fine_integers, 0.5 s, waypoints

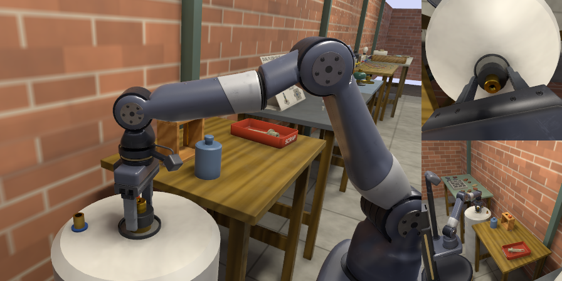R 499 324 31, 0 -1 -100, -38 93 -1, 67. Base. Camera 76 725 402, 51 -79 -34, -83 -55 5
49859,32377,3139,6020,-30830,175,6712,0,0,0

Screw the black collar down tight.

49892,32435,3085,5960,-30846,169,4724,-2,6,-2
